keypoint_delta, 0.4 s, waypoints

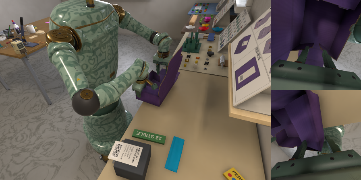R -1 552 678, 1 93 38, -47 34 -81, 63. L 136 541 825, 0 100 -1, -87 1 50, 46. Base. Camera 1360, -4 63 78, 100 7 0

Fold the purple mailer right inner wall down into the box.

R522533527441533440455484464 L502507500495500505503500500 B500500500
